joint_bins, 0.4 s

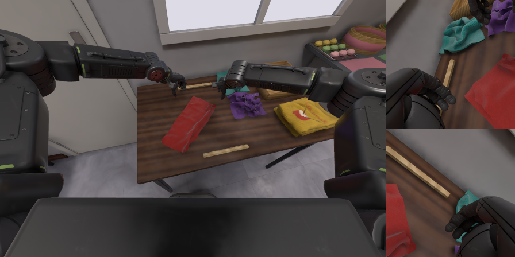R joints 90 38 -104 95 54 -58 68, 606 -138 887, -1 -1 -100, 100 6 -1, 44, tips 12 11 105, 18 68 105, 4 67 105, -10 68 102, -23 70 92. L joints 104 29 -122 89 84 -29 30, 606 67 903, 2 -2 -100, -79 61 -3, 44, tips 13 -11 105, 17 -67 105, 3 -68 106, -10 -68 102, -23 -70 92. Torso joints 682. Base. Head 0 58. Camera 124 0 1337, 53 0 -85, 0 -100 0

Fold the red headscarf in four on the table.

113 103 125 105 113 131 145 140 128 128 128 128 128 128 128 128 128 128 128 128 128 128 128 90 90 152 57 169 119 55 140 128 128 128 128 128 128 128 128 128 128 128 128 128 128 128 131 128 128 128 128 128
